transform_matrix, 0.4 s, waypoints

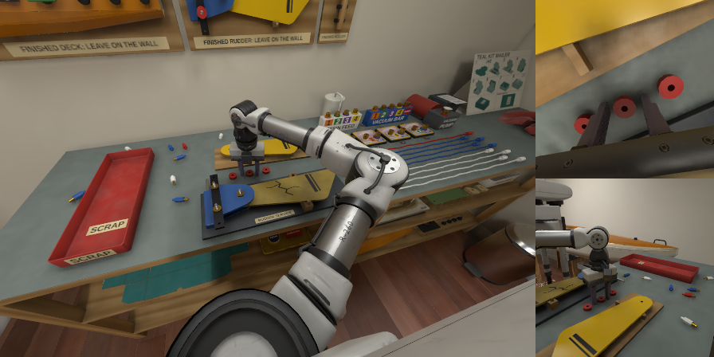R 738 -99 14, 0 0 -100, -29 -96 0, 44. Base. Camera 248 -23 474, 68 -20 -71, -29 -96 0
matrix: 0.956 -0.294 0.001 0.738 -0.294 -0.956 0.002 -0.099 0.001 -0.002 -1.000 0.014; gripper: 0.044
base: 0.000 0.000 0.000

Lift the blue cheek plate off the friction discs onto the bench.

matrix: 0.784 -0.621 0.002 0.730 -0.621 -0.784 0.001 -0.094 0.001 -0.002 -1.000 0.089; gripper: 0.084
